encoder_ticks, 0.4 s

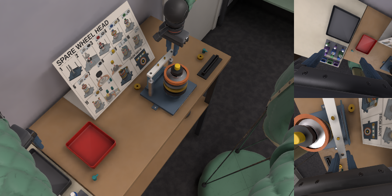R joints 100 39 -112 126 -93 73 5, 587 -80 1025, 0 0 -100, 99 -16 0, 21. L joints -30 117 20 101 111 -73 19, 708 594 1185, 0 0 -100, 0 -100 0, 110. Torso joints 774. Camera 298 659 1903, 26 -47 -84, -88 -47 -1
3186,2490,774,3484,986,2876,2110,21,1705,3382,2271,3194,3313,1216,2268,110,774

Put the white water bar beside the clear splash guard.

3165,2489,765,3479,960,2863,2107,0,1705,3383,2272,3194,3313,1216,2268,110,774
